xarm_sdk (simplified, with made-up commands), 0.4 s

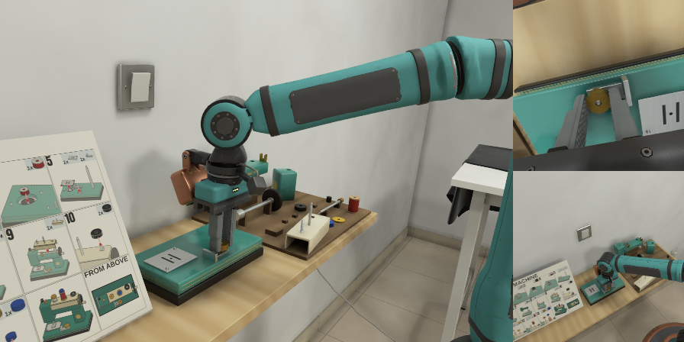R 484 314 64, 0 0 -100, -9 100 0, 25. Base. Camera -19 846 405, 61 -75 -27, -76 -65 7
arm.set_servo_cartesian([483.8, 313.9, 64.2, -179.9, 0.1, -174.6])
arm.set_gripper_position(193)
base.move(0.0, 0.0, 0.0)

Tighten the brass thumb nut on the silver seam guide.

arm.set_servo_cartesian([484.3, 313.1, 64.4, -179.9, -0.1, -127.0])
arm.set_gripper_position(309)
base.move(0.0, 0.1, 0.0)
